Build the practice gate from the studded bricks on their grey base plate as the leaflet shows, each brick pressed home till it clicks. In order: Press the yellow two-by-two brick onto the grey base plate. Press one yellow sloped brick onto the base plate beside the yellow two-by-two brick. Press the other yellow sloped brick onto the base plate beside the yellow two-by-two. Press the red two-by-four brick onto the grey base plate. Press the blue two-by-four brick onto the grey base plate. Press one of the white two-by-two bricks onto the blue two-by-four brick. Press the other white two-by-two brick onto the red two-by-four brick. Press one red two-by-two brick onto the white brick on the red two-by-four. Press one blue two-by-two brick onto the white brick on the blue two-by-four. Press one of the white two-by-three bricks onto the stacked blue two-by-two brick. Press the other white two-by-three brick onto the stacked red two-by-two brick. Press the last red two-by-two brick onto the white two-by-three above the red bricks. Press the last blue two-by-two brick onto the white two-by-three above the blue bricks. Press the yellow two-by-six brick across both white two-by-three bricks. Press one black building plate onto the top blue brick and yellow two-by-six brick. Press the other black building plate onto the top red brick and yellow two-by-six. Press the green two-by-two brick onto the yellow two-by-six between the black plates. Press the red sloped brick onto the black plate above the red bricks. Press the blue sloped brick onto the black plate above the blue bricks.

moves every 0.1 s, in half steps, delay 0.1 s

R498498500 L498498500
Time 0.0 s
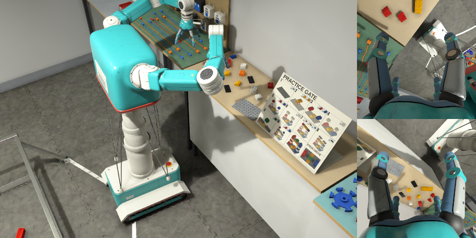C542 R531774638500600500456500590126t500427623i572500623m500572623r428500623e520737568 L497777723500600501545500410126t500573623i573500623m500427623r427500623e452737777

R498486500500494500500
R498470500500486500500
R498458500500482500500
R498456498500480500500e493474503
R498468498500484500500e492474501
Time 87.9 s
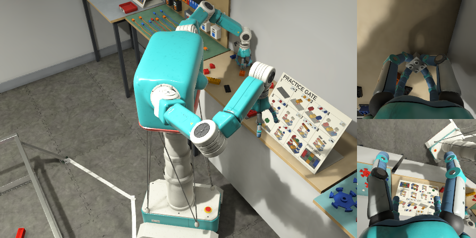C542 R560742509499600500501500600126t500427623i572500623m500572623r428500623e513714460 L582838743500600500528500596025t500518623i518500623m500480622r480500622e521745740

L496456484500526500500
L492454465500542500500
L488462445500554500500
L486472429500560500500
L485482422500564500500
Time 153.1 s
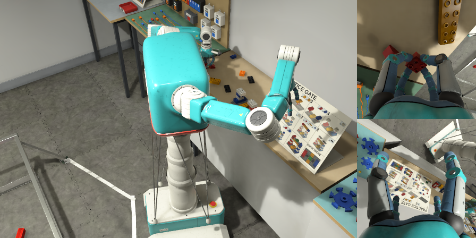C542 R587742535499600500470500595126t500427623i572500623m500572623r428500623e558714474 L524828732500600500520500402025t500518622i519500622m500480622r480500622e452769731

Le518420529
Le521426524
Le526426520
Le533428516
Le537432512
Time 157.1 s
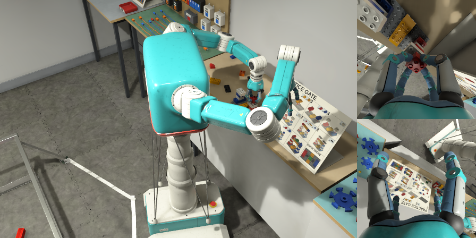C542 R587742535499600500470500595126t500427623i572500623m500572623r428500623e558714474 L581815631500600500591500542025t500518622i519500622m500480622r480500622e546767694

hold
hold
hold
hold
hold
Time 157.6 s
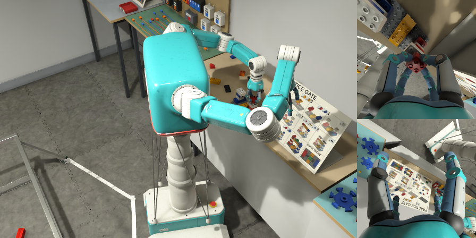C542 R587742535499600500470500595126t500427623i572500623m500572623r428500623e558714474 L581815631500600500591500542025t500518622i519500622m500480622r480500622e546767694

L497496500
hold
hold
hold
L500502503502500499500
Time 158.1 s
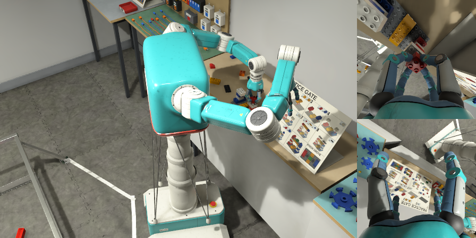C542 R587742535499600500470500595126t500427623i572500623m500572623r428500623e558714474 L581815631500600500591500542025t500518622i519500622m500480622r480500622e546767694

L501508504503500497500
L501508502
L499504496
L496502495
L496504495
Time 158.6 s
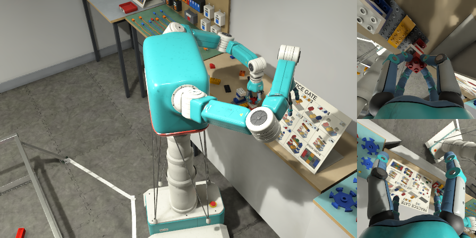C542 R587742535499600500470500595126t500427623i572500623m500572623r428500623e558714474 L581817632501600502591498542025t500518622i519500622m500480622r480500622e545768694

L497508497
L498512501
L498516501
L498518501i469499479
L498514501
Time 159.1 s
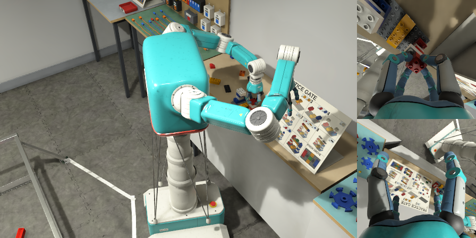C542 R587742535499600500470500595126t500427623i572500623m500572623r428500623e558714474 L581818631502600501591498542025t500518622i519500622m500480622r481500622e545768694

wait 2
L498506501t500488495i483500492m500517492r517500492
L498500501500500500500t500500501i499500500m500501500r501500500
L498498501t500501500i501500500m500499500r499500500
Lt500502499i502500500m500498500r498500500
Lt500503499i503500500m500497500r497500500
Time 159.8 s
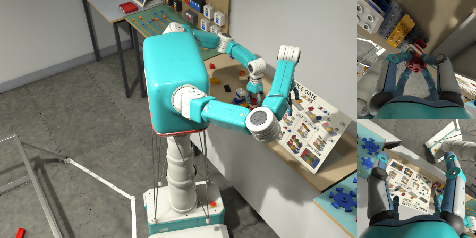C542 R587742535499600500470500595126t500427623i572500623m500572623r428500623e558714474 L581818631502600501591498542028t500520623i521500623m500478623r479500623e545768694

L500496500t500505500i505500500m500495500r495500500
L500482500t500505500i505500500m500495500r495500500
L499468498m500497500
L497456500t500502500
L498448501
